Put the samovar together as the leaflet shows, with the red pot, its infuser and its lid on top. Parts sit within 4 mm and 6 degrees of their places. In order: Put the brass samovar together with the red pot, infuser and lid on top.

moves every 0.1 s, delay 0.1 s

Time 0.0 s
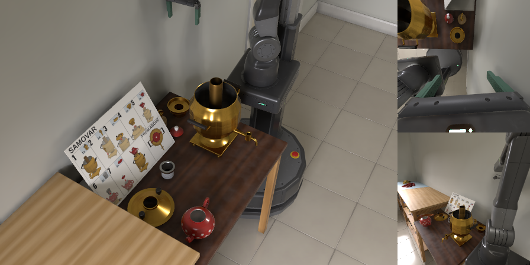C546 R488759648500600500410500544110e574668635

hold
R500504495500501500500
R499510489500503500460
R498520481500510499460
R496529473499519498460
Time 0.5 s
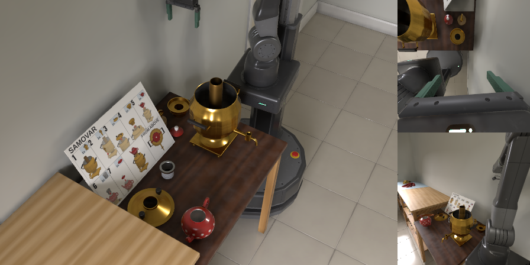C546 R488765642501600500416501554110e572668635

R495534470498525498500
R495535471497529498500
R494534473497531499469
R493534473497532499500
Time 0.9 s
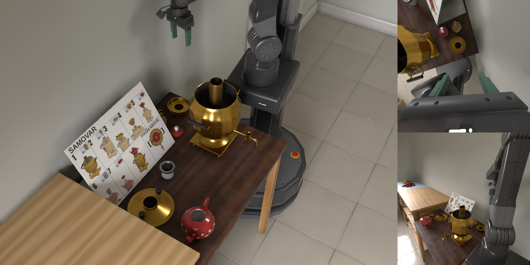C546 R485778631503600496441505581060e561669633

R491534474497532499500
R490535475497531499500
R489535476497531499500
R488535476496532500500
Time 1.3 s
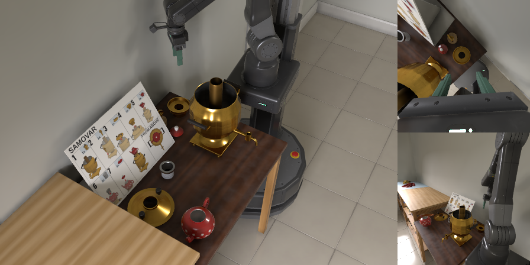C546 R480795619502600490490510599060e547671629

R486534477496532501500
R485534477497531501500
R484534478497531501500
R483534478496532501500
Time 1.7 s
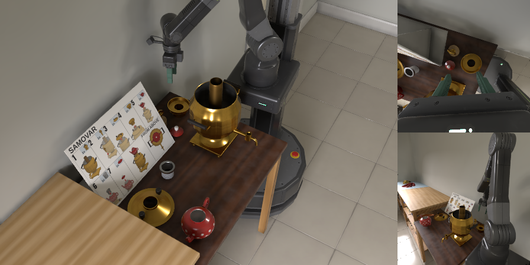C546 R474809611496599487530513594060e532676621

R481534479497531502500
R480536480497530502500
R482534482498524502500
R486529486499516502500
